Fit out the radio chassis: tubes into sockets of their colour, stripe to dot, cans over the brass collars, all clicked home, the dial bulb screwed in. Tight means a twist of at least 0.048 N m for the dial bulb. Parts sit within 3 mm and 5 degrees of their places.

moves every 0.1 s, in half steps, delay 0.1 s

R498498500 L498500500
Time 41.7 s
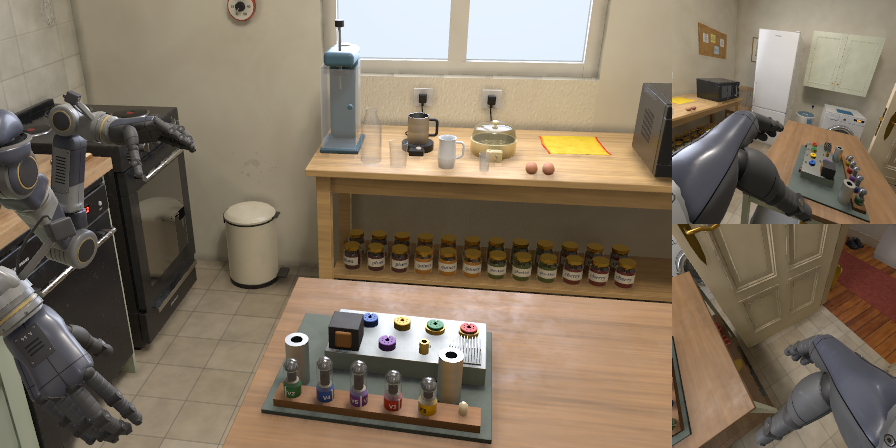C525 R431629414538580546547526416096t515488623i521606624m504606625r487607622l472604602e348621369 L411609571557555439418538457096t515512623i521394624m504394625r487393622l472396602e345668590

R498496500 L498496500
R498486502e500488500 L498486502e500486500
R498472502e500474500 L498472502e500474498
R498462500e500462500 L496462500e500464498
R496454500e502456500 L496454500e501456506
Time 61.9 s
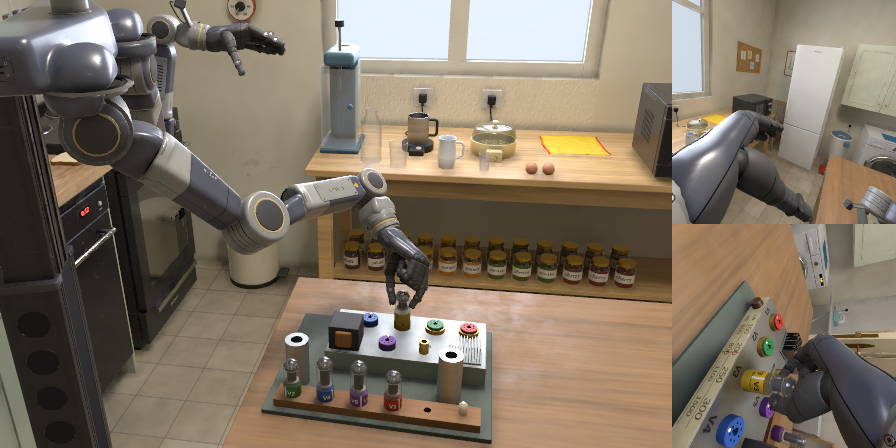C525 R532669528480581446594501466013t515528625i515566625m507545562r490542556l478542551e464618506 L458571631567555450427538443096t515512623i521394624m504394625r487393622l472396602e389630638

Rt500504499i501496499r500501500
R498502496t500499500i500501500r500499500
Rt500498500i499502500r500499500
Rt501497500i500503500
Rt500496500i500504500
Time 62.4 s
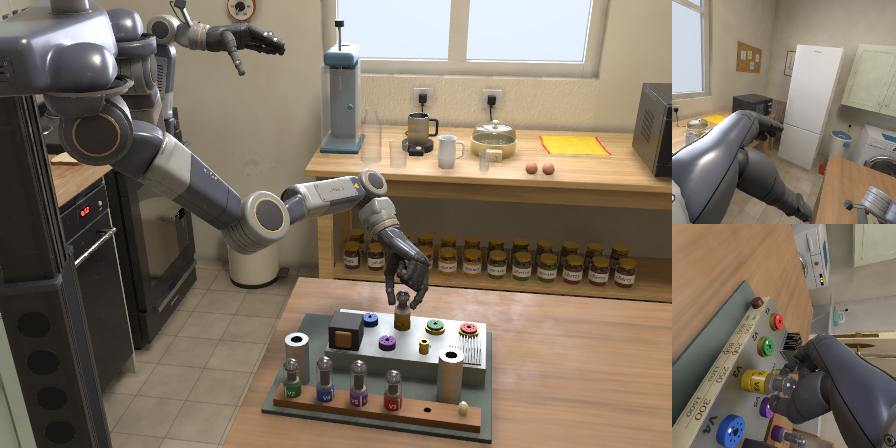C525 R532670527479581446594501466016t515526625i515568626m507545562r490542556l478542551e464618506 L458571631567555450427538443096t515512623i521394624m504394625r487393622l472396602e389630638

R498498498t500489500i500510500m500499505r500499504l501498502
Rm500499506l500498505
Ri500506500m499500507r500499507l501498505
Rt500498500m499500506l500499503
Rm500500505r500500504l500500502
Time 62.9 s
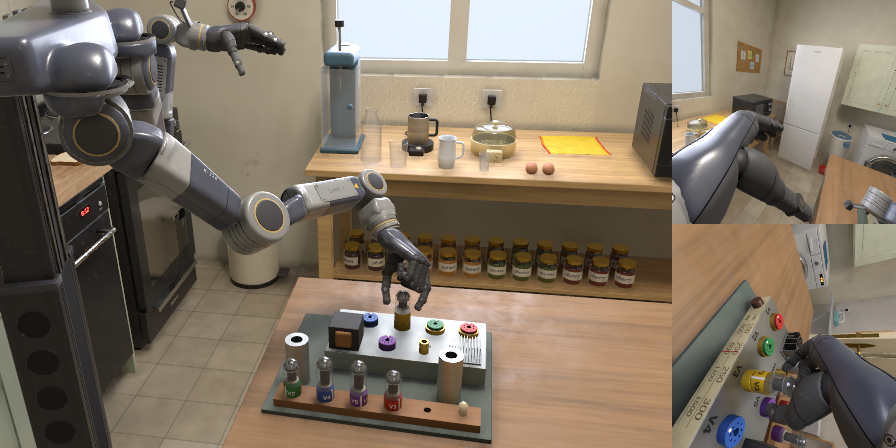C525 R532670527479581446594501466031t515515625i515578626m506544569r490540562l479539556e464618506 L458571631567555450427538443096t515512623i521394624m504394625r487393622l472396602e389630638

Rm500499504l500500502
Rr500500502
Rl501500502
R498498498m500500501
R498484498r500500501
R496470496500502500500l500500501e509492491
R496468477502510498500e510494481
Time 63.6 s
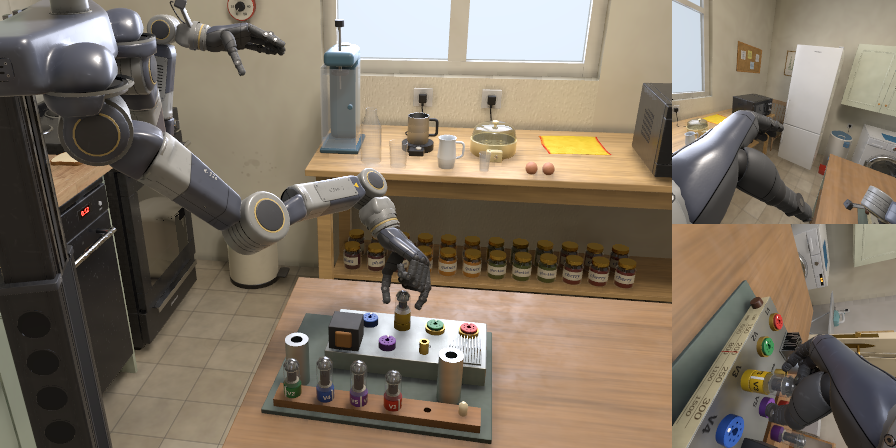C525 R532669528480581446594501466030t515515625i515579626m506543574r490540566l479539559e464617506 L458571631567555450427538443096t515512623i521394624m504394625r487393622l472396602e389630638

R493472457504522498500
R490480441506530497500
R489490432506532497500
R490496430504532496500
R490498430505534494500
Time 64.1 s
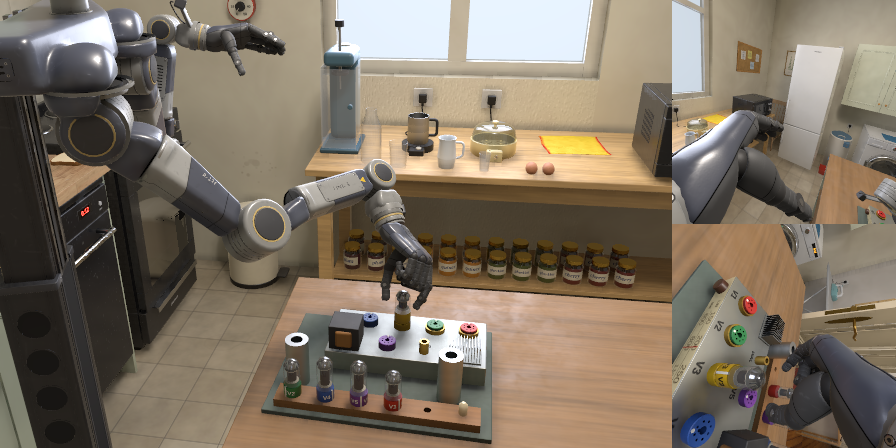C525 R530663516471584454585500447030t515515625i515579626m506543574r490540566l479539560e465618498 L458571631567555450427538443096t515512623i521394624m504394625r487393622l472396602e389630638

R489498432505534494500
R488498430504532496500
R488498430504532496500
R490500430505534494500
R489502432503534494500
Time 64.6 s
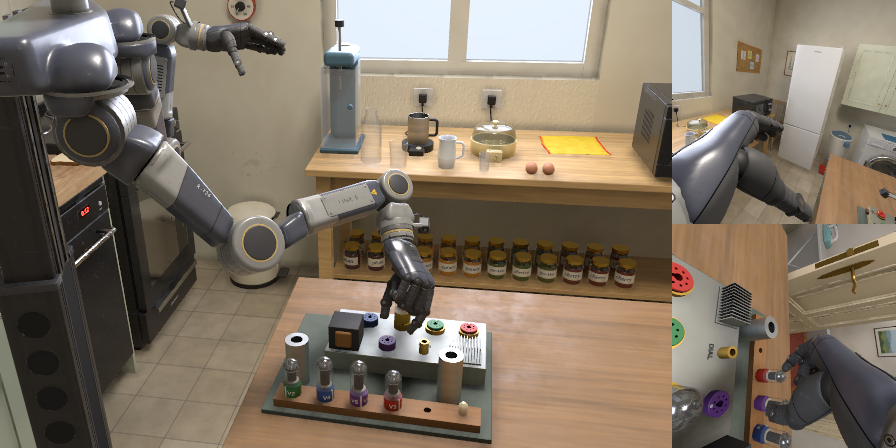C525 R527662498463588469564500423030t515515625i515579626m506543574r490540566l479539560e463621490 L458571631567555450427538443096t515512623i521394624m504394625r487393622l472396602e389630638

R487506432503532494500
R487510434503532494500
R489514436503532494500
R491522453503526494500
R493528471500518496500
